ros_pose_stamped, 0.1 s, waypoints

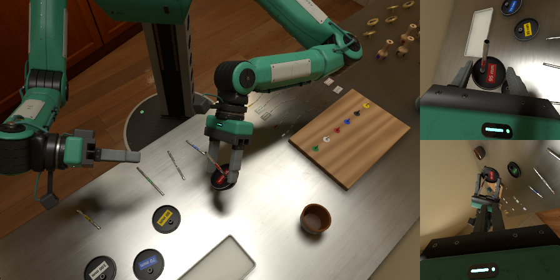R 649 96 189, -21 91 -35, -35 -40 -84, 9. L 627 275 113, 74 -6 -67, -55 -63 -55, 66. Camera 927 276 696, -55 -5 -83, -9 100 0
right_pose: {position: {x: 0.6494, y: 0.0965, z: 0.1886}, orientation: {x: -0.815, y: 0.092, z: 0.189, w: 0.539}}
right_gripper: {position: 0.0091}
left_pose: {position: {x: 0.6272, y: 0.2752, z: 0.1134}, orientation: {x: -0.819, y: 0.405, z: -0.378, w: 0.150}}
left_gripper: {position: 0.0656}

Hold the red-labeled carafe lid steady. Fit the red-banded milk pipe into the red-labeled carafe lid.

right_pose: {position: {x: 0.6501, y: 0.0941, z: 0.1900}, orientation: {x: -0.814, y: 0.092, z: 0.191, w: 0.541}}
right_gripper: {position: 0.0096}
left_pose: {position: {x: 0.6404, y: 0.3113, z: 0.1003}, orientation: {x: -0.874, y: 0.264, z: -0.405, w: 0.052}}
left_gripper: {position: 0.0559}
